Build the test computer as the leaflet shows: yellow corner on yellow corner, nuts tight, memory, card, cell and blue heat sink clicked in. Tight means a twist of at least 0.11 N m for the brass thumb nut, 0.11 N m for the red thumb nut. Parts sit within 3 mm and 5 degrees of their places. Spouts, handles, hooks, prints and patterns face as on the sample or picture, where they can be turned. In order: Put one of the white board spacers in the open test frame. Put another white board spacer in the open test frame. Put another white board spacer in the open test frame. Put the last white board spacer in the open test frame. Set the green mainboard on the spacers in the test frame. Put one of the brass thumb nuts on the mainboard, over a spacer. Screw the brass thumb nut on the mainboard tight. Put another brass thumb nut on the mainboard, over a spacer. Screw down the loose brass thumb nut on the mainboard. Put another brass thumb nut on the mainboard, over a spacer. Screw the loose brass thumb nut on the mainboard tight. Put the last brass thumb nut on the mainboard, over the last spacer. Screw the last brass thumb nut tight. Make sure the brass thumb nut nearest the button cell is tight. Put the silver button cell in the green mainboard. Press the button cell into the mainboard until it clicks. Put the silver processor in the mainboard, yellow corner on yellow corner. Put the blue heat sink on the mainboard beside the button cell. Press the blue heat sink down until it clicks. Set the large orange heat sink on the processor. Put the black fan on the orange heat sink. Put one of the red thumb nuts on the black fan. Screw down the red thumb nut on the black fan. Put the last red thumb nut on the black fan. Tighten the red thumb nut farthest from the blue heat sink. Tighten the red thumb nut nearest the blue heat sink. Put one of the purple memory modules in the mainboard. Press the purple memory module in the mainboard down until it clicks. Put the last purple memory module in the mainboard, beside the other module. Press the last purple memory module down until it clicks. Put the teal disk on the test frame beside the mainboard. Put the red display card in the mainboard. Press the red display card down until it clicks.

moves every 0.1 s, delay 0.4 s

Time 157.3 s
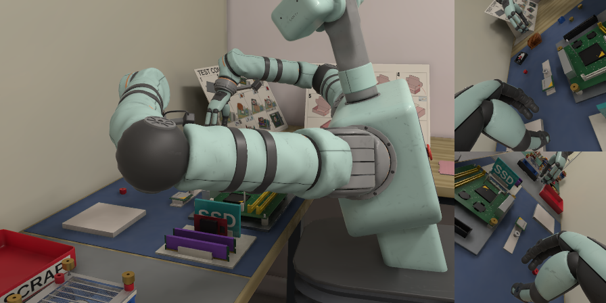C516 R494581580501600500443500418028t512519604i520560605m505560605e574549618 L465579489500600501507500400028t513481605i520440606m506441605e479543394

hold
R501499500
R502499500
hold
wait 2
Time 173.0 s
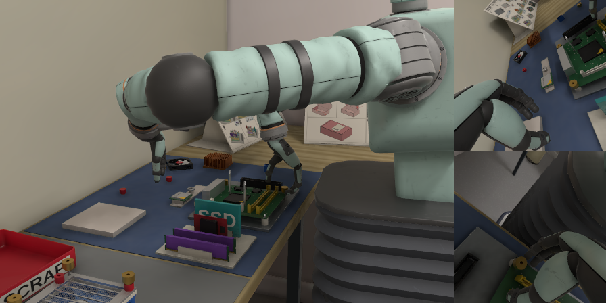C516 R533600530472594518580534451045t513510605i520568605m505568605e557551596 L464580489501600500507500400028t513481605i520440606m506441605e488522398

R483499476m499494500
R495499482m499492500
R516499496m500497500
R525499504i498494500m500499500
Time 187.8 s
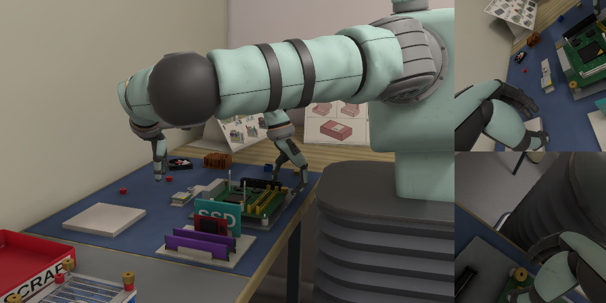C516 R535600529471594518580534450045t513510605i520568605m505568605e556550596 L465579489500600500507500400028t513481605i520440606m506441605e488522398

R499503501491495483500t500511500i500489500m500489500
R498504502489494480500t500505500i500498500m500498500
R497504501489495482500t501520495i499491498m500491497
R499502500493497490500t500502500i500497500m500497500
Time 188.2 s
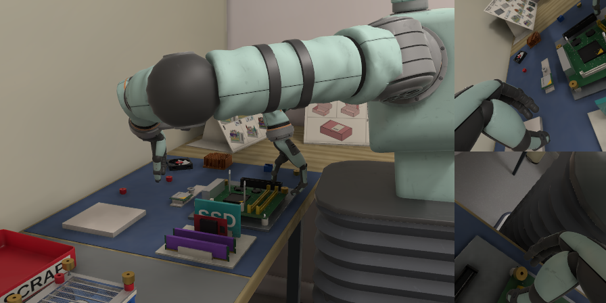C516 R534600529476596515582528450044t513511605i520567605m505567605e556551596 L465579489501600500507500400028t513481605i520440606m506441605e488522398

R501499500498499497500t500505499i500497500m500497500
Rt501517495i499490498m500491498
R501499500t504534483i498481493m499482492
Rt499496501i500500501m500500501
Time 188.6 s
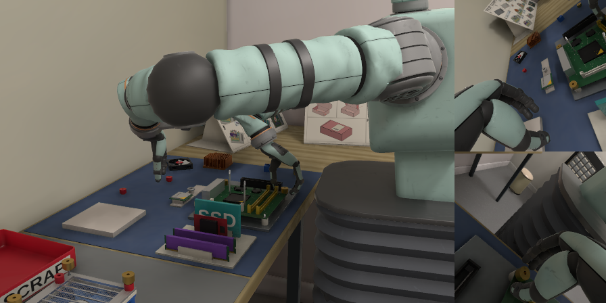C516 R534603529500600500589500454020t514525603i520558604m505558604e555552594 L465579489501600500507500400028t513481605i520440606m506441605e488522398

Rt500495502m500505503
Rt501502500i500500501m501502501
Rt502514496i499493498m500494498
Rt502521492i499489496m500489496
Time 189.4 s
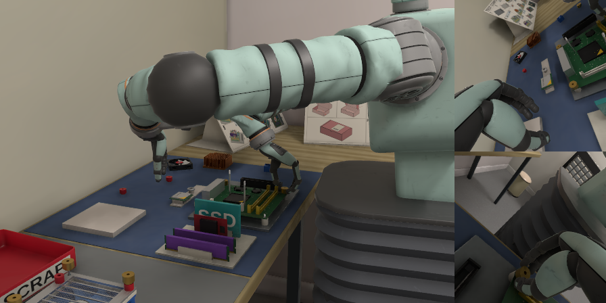C516 R534603529500600500589500455010t512528603i519552605m505550603e555551594 L465579489501600500507500400028t513481605i520440606m506441605e488522398

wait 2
R502498500500507500500
R502498500500514500500
R502499500500517500500
R502498500500517500500
R502498500500517500500
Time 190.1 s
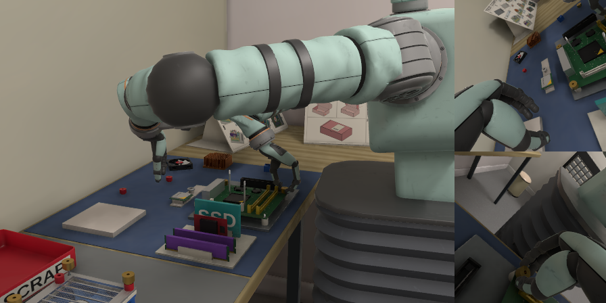C516 R534603529500600500587500451010t512529603i520551604m505550604e556552595 L465579489501600500507500400028t513481605i520440606m506441605e488522398

R502498500500517500500t507518493i499493498e516505505
R502498500500518500500
R502498500500518500500
R502498500500517500500t509518493m499491496
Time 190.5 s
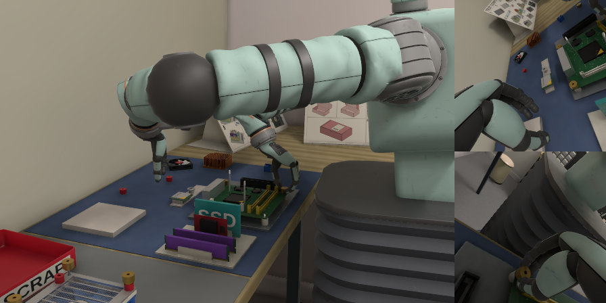C516 R534602529501600500574500433009t510529603i520551604m505551604e562552598 L465579489501600500507500400028t513481605i520440606m506441605e488522398

R502498499500517500500
R502498499500517501500
R502498499500518501500
R501498499500518500500
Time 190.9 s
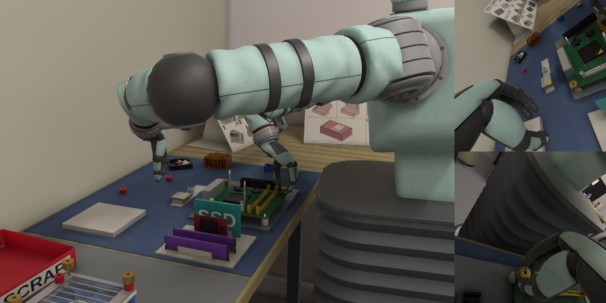C516 R534602530501600500554500416009t509529603i520550604m505551604e569554600 L465579489501600500507500400028t513481605i520440606m506441605e488522398

R501498499500517500500
R501498499500517500500
R501498499500516500500
R501498499500510500500
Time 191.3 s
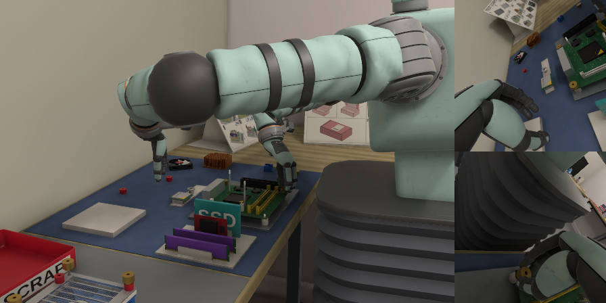C516 R534602530500600500530500405009t511529603i520550604m505551604e576554603 L465579489501600500507500400028t513481605i520440606m506441605e488522398

Rt508518493
hold
hold
Rt504509497i499497499m500495498
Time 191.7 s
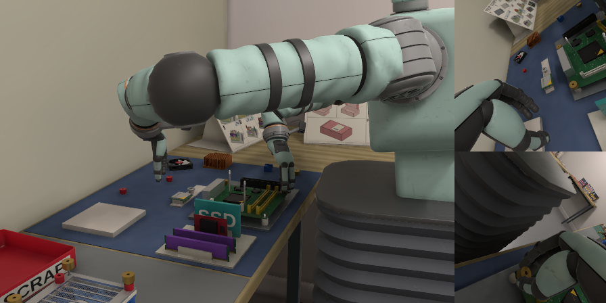C516 R534602530501600500506500400009t511529603i520550604m505551604e581554604 L465579489500600500507500400028t513481605i520440606m506441605e488522398

Rt499500500i500499500m500499500
Rt500499500i500501500m500501500
Rt500499500i500502500m500502500
Rt501499500i500503500m500502500
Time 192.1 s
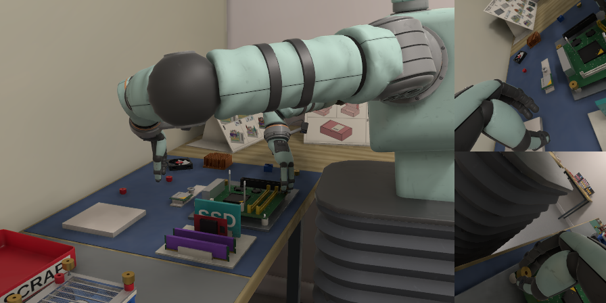C516 R534602530501600500506500400009t511529603i520550604m505551604e581554604 L465579489501600500507500400028t513481605i520440606m506441605e488522398

Rt501498500i500503500m500503500
Rm500502500
hold
Rt501498500m500501500
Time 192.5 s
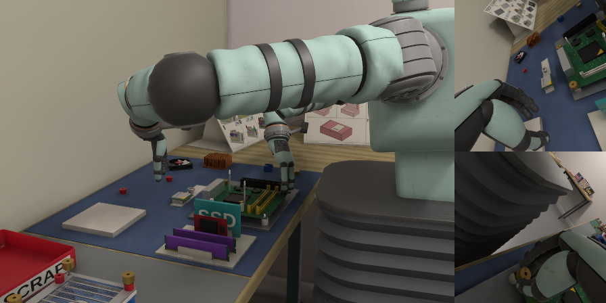C516 R534602530501600500506500400014t510527604i521552604m505553605e581554604 L465579489501600500507500400028t513481605i520440606m506441605e488522398

Rt501498500i500502500
R501499499500490500500t501498501i499502501
R501499499500471500500t501498501m501501501
R500499499500459500500e463500489
R500499499500455500500
R501498499501455500500
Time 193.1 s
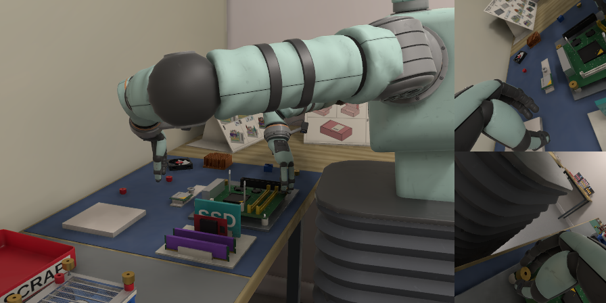C516 R534602530501600500508500400019t512524604i521555605m505555605e579554604 L465579489501600500507500400028t513481605i520440606m506441605e488522398

R501498499501455500500
R501498500500465500500
R500498500500484500500i500501500
hold
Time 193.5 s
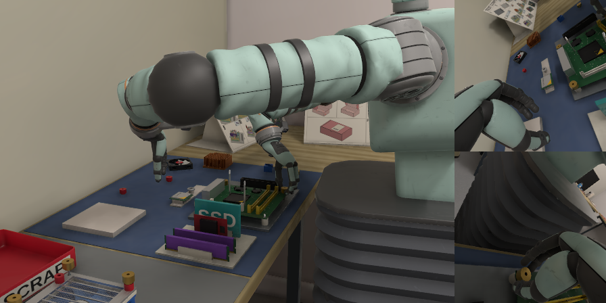C516 R534602529500600500564500423022t512522605i520556605m506556606e563553598 L465579489501600500507500400028t513481605i520440606m506441605e488522398

hold
hold
R501499500
Rt500506500i500494500m500494500
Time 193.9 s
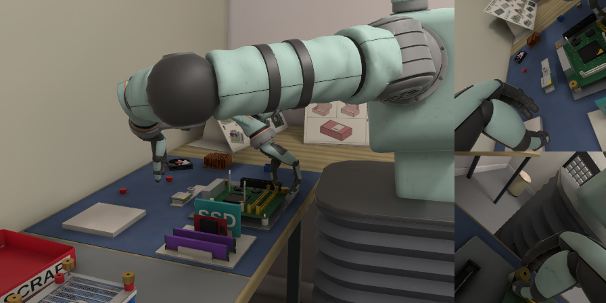C516 R534602529500600500589500455022t512522605i520556605m506556606e555551594 L465579489501600500507500400028t513481605i520440606m506441605e488522398

hold
Rt500506500i500494500m500494500
Rt500502499i500498499m500498499
Rt501509497i499496498m499496497
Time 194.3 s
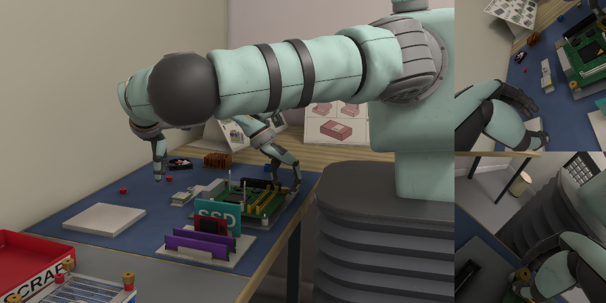C516 R534602530500600500589500455021t512523605i520556606m506556606e555551594 L465579489501600500507500400028t513481605i520440606m506441605e488522398

Rt502517494i499493497m499492496
Rt503523491i498490497m499489495
Rt502518493i499492498m500492497
Rt502516494i499493498
Rt501516494
Rt502518493i498492497m500491496
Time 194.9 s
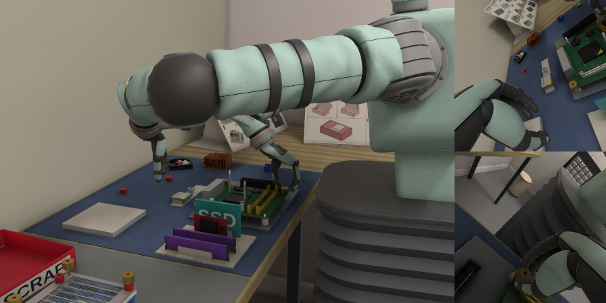C516 R534602530500600500589500455010t513528604i520550605m505550605e555551594 L465579489501600500507500400028t513481605i520440606m506441605e488522398

Rt502521491i498490496
Rt502523490i498489496m499489495
R502498500500503500500t502520492i499491497m499491496
R502498500500510500500t502522491i498490496m499490495
R502498500500514500500t503523490m499489495
R502499500500515500500
R501499499500516500500e513506505
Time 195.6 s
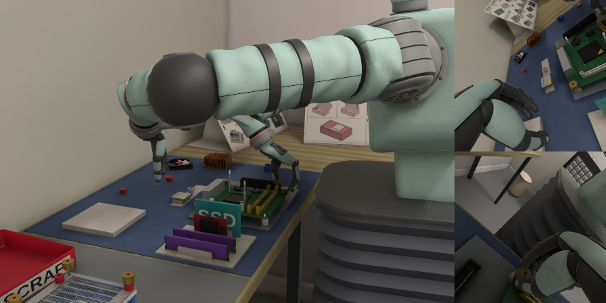C516 R534602530500600500588500453009t512528604i520550605m505550605e555551595 L465579489501600500507500400028t513481605i520440606m506441605e488522398

R501498499500516500500
R501498499500516500500
R501499499500516500500
R501499499500515500500
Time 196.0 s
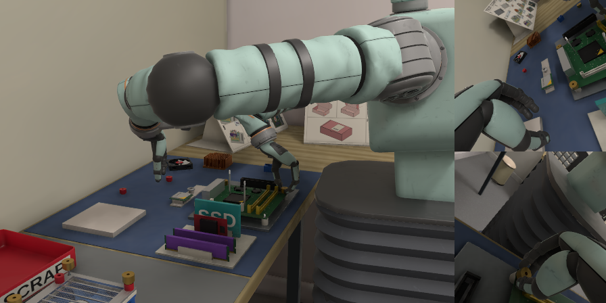C516 R534602530501600500573500432008t510529604i520549605m504550605e561552597 L465579489501600500507500400028t513481605i520440606m506441605e488522398

R501498499500515500500t509523490m500488494
R500498499500516500500
R500499499500516501500t511523490
R502499500501516501500
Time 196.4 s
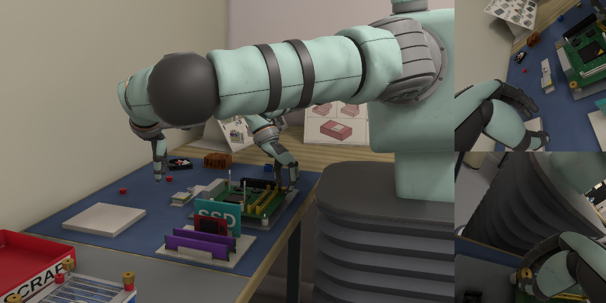C516 R534602530501600500558500418008t507529603i520549604m504550605e567553600 L465579489500600500507500400028t513481605i520440606m506441605e488522398

R502498500500516500500t511522491i497488496m501492496
R502498500500515500500
R502498500500515500500
R503499500500512500500t513521490i498487494
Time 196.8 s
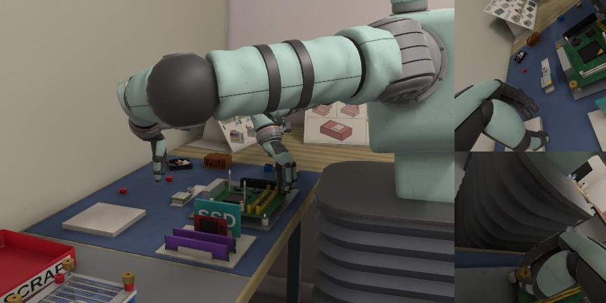C516 R534603530500600501536501407006t507530603i520550605m504548604e573554602 L465579489501600500507500400028t513481605i520440606m506441605e488522398

hold
Rt514520491i498488495
Rt515521491i497488495
hold
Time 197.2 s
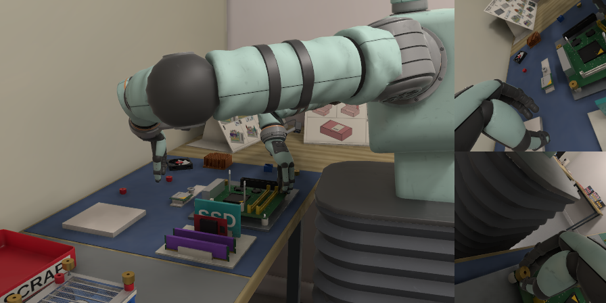C516 R534603530501600500515500401006t506531603i520550605m505549604e578554604 L465579489501600500507500400028t513481605i520440606m506441605e488522398

Rt508511497i498494498m499495498
Rt499500500i500499500m500499500
Rt500499500i500501500m500501500
Rt501499500i500502500m501502500
Rt502499500i500503500m500502500
Rt502498500i500503500m500502500
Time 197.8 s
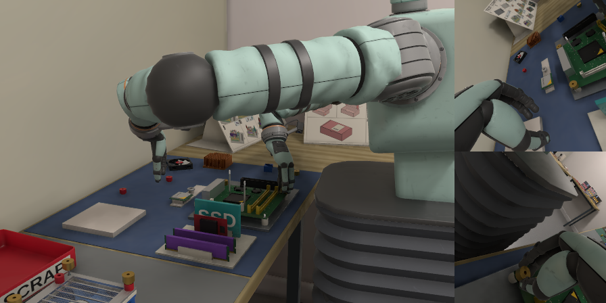C516 R534602529501600500514500401008t505529603i521550605m505549605e578554604 L465579489501600500507500400028t513481605i520440606m506441605e488522398

Rt505494500i500505500m500505500
Rt507494501m500506500
Ri499503500m500506500
R500498500m500502500
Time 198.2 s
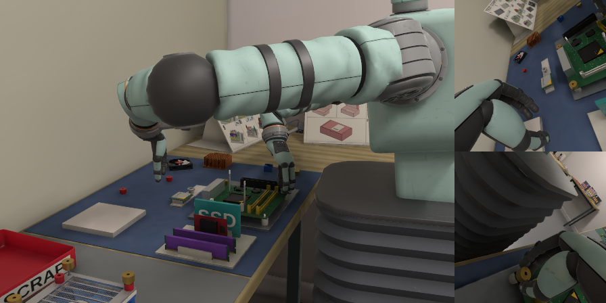C516 R534603530501600500514500401012t505527603i521552605m505552605e578554604 L465579489501600500507500400028t513481605i520440606m506441605e488522398

hold
Rt501500500
R501499500500491500500e494503496
R501499499500474500500
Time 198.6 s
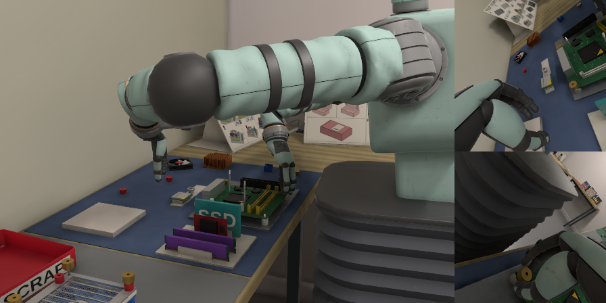C516 R534602530501600500514500401023t512521604i520556605m505558605e578554604 L465579489501600500507500400028t513481605i520440606m506441605e488522398

R501499499500463500500
R500499499500459500500
R500498499500458500500
R501498499500459500500
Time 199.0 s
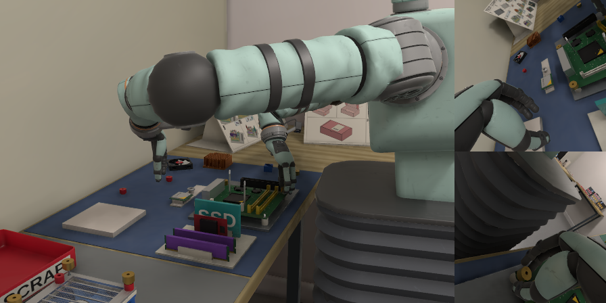C516 R535603530501600500540500408023t513522604i520556605m505557605e574554602 L465579489500600500507500400028t513481605i520440606m506441605e488522398

R501498499500469500500
R501499500501486500500
hold
hold
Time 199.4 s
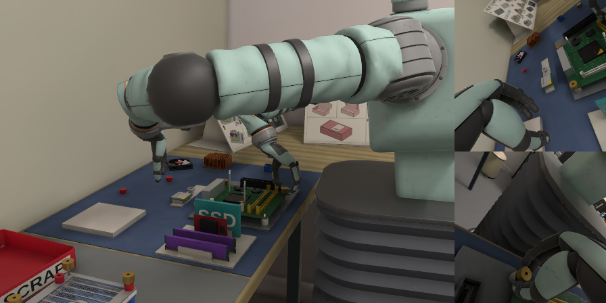C516 R534603530500600500583500444023t513522604i520556605m505557605e558552596 L465579489501600500507500400028t513481605i520440606m506441605e488522398

hold
hold
R501498500500500500500t500504500i500497500m500496500
Rt500509500
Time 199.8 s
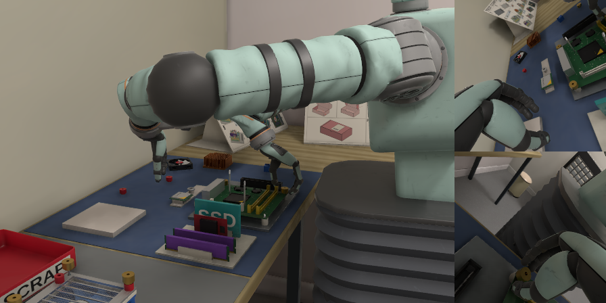C516 R534603530500600501589500455023t513522604i520556605m505557605e555551594 L465579489500600500507500400028t513481605i520440606m506441605e488522398

Rt500504500i500496500m500496500
Rt500503500i500496500m500496500
R501499499t500498500m500496500
Ri500496500m500500501
Rt500504499i500499500m500499499
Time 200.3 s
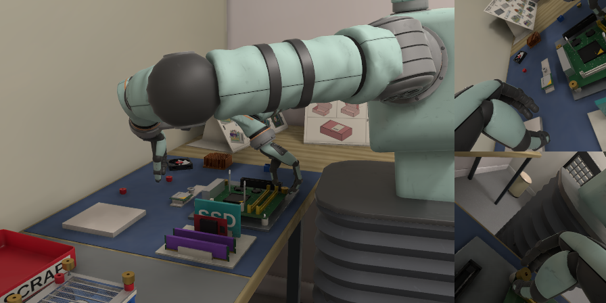C516 R534602530500600501589500455015t513526604i520554605m505554605e555551595 L465579489501600500507500400028t513481605i520440606m506441605e488522398

Rt501512497i499497499m500495498
Rt501515496i499496498m499493497
Rt501512496m499495497
Rt501513495i499495498m499494497
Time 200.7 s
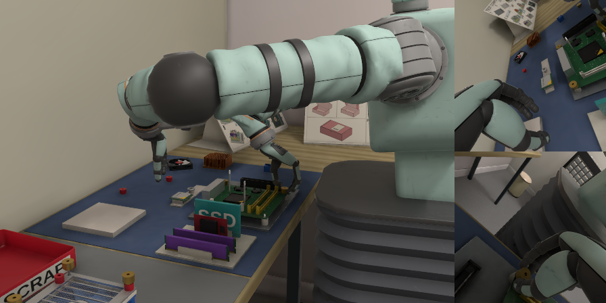C516 R534602530500600501589500455013t513526604i520550605m506552605e555551594 L465579489501600500507500400028t513481605i520440606m506441605e488522398

Rt501515495i499493498m500493497
Rt501515495
Rt501518493i499492497m500492497
Rt501519492
R501498500500504500500t502522491i498490496m500491496
R501498500500510500500t502523490i498490496m500490495
R502498500500514500500i498489496
R502499500500515500500e513506505
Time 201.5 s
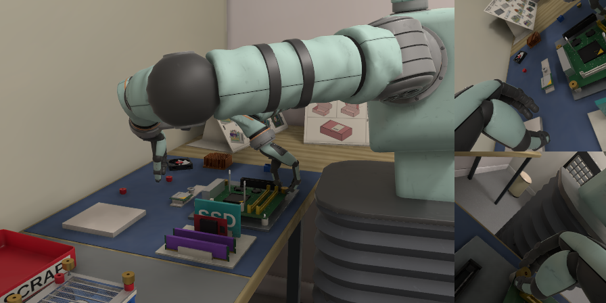C516 R534603530500600501589500455009t513528604i520549604m505550604e555551594 L465579489501600500507500400028t513481605i520440606m506441605e488522398

R501498500500515500500
R501498500500516500500
R501499499500516500500t505520493i498492497m499490496
R501498499500515501500t506517494i498494498m499491497
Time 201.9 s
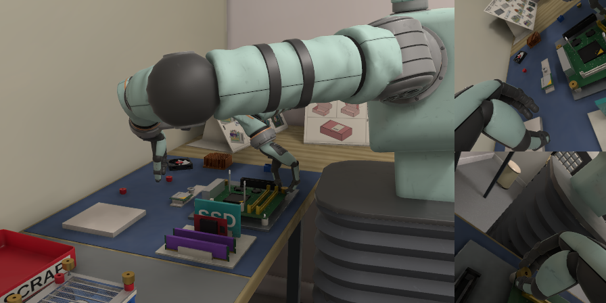C516 R534603530501600501579500439008t511529604i521548604m506550604e559552597 L465579489501600500507500400028t513481605i520440606m506441605e488522398

R501498499500515501500
R501499499500516500500t508519492i497493497m499489495
R501499499500516500500t508522491i497491496m499488494
R501498499500515500500t509523491m499487494
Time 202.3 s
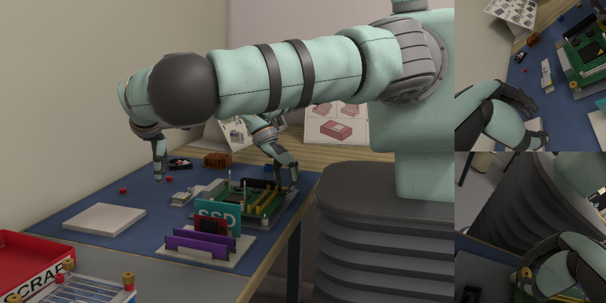C516 R534602530500600501560500420008t509529604i521548604m505551605e565553599 L465579489500600500507500400028t513481605i520440606m506441605e488522398

R500498499500515500500t510523490
R500498499500516500500
R500498499500516501500
R500498499500516501500
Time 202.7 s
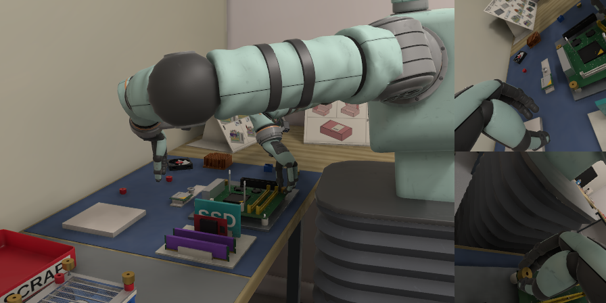C516 R535603530501600500539500408008t508529603i520548604m504551605e571553602 L465579489500600500507500400028t513481605i520440606m506441605e488522398

R500498499500512500500t512522490i498490496
hold
R499498499500502500500
hold
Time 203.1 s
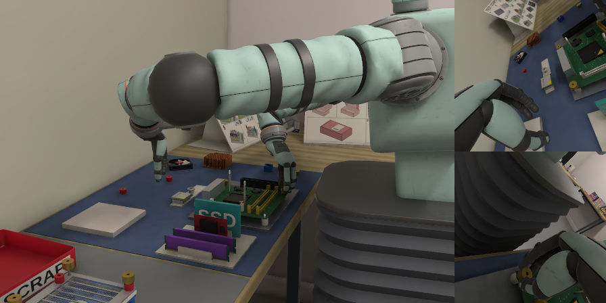C516 R535603530501600500517500401007t508530603i520548604m504552605e578553604 L465579489500600500507500400028t513481605i520440606m506441605e488522398

Rt513522490m501487493
Rt507511496i498495498m501493497
Rt499500500i499500500m500499500
Rt500499500i500501500m499501500
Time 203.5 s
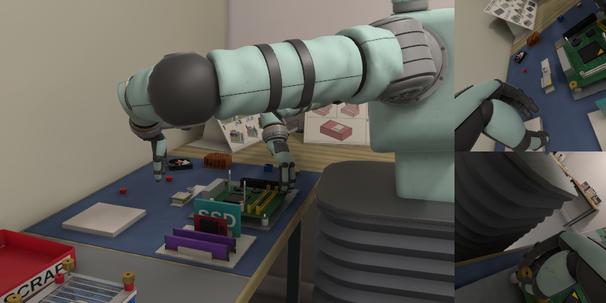C516 R535603530501600500514500401007t508530603i521548604m503551605e579553604 L465579489501600500507500400028t513481605i520440606m506441605e488522398

R500499499t500499500i500502500m499502500
Rt501499500i500502500m499502500
Rt501498500i500502500m499503500
Rt503494500i499505500m500503500
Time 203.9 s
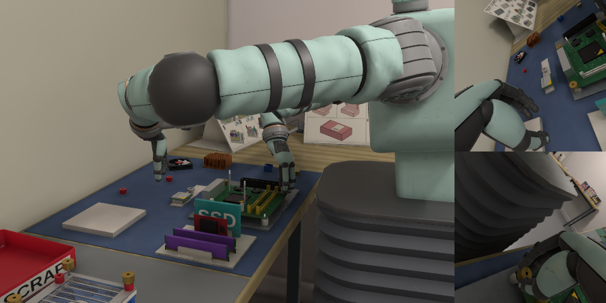C516 R535602530501600500514500401010t507528603i521549605m504552606e579553604 L465579489500600500507500400028t513481605i520440606m506441605e488522398

Rt504495501i499506500m501502500
Rt504496501i499504501m502501500
hold
hold
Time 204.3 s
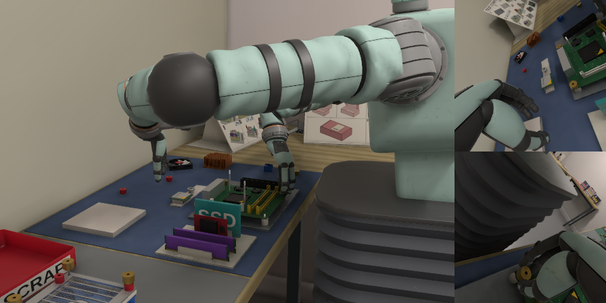C516 R534603530501600500514500401018t509524604i521554605m503556606e579554604 L465579489501600500507500400028t513481605i520440606m506441605e488522398

Rt501500500
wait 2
R501498499500482500500e484502494
R501498499500464500500
R500499499500459500500
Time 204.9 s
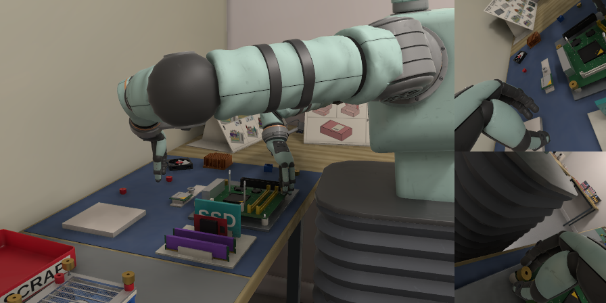C516 R534603530501600500514500401022t512522604i520557606m505556606e579554604 L465579489501600500507500400028t513481605i520440606m506441605e488522398

R500499499500459500500
R500498499500459500500
R501498499501462500500
R501498500501477500500
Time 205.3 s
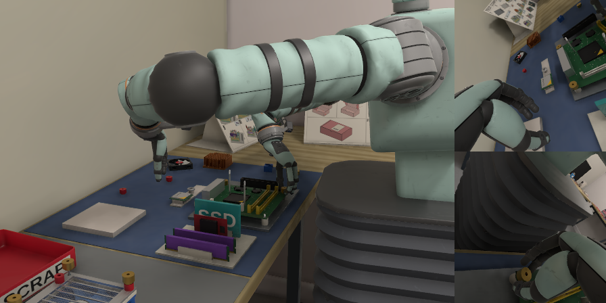C516 R534603530500600500554500416022t512522604i520557606m505556606e568553600 L465579489501600500507500400028t513481605i520440606m506441605e488522398

R501498500500493500500
hold
hold
hold
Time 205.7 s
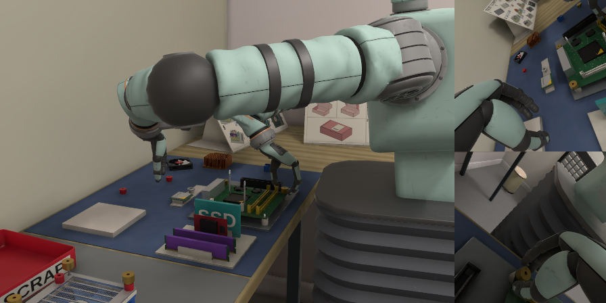C516 R534602530500600500589500454022t512522604i520557606m505556606e555551595 L465579489501600500507500400028t513481605i520440606m506441605e488522398

hold
Rt500505500i500493499m500494499
hold
Rm500495500
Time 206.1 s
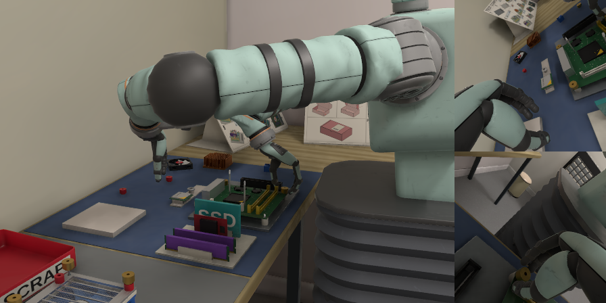C516 R534602530500600500589500455022t512522604i520556606m505556606e555551594 L465579489501600500507500400028t513481605i520440606m506441605e488522398

Rt500504500i500496500m500496500
Rt501504499i499498500m500499500
Rt502514495i498494498m500495497
Rt503523491i498489496m500491495
Rt503524490i498488495m500490494
Rt503524490i498487495m499489495
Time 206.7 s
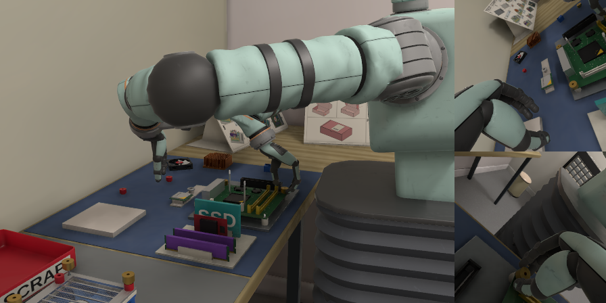C516 R534602530500600500589500455012t513526604i520551606m505551605e555551595 L465579489501600500507500400028t513481605i520440606m506441605e488522398

Rt503520492i497488496m499490496
Rt503516495i498491497m499492497
hold
Rt504517494
R501499500500503500500
R501499500500510500500
R501499500500515500500
R501499500500515500500
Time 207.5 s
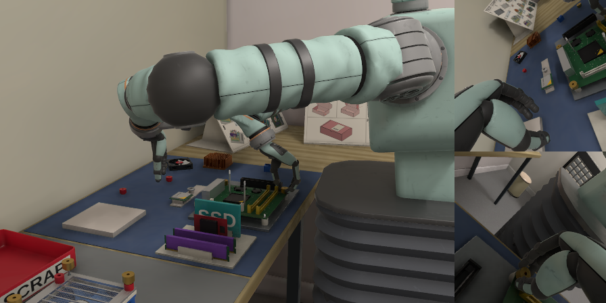C516 R534602530501600500589500454010t512528604i521550605m505550605e555551594 L465579489501600500507500400028t513481605i520440606m506441605e488522398

R501499500500515500500t504518493i498491496e513505505
R501499500500516500500t504517494
R501499500500516500500t504518494m500491496
R501499499501515500500t504518493
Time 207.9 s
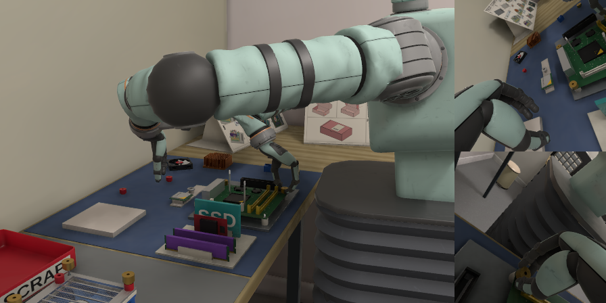C516 R534602530501600500579500439010t511528604i521550605m505550605e559551597 L465579489501600500507500400028t513481605i520440606m506441605e488522398

R501499499501515500500i497491497m500490495
R501498500500515501500t504519493
R501498500500516501500t505521491i497490496m500489494
R501499499500516500500t506523490i497489495m499487494
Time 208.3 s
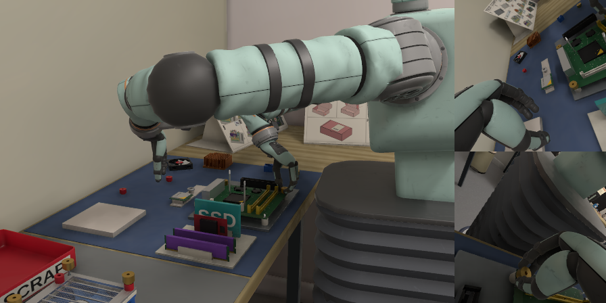C516 R534603530501600501562500422008t512528604i521548605m505550605e565553599 L465579489501600500507500400028t513481605i520440606m506441605e488522398

R501499499500515500500t508523490
R500498499500515500500
R500498499500516500500i498490496
R500498499500516501500e515504502
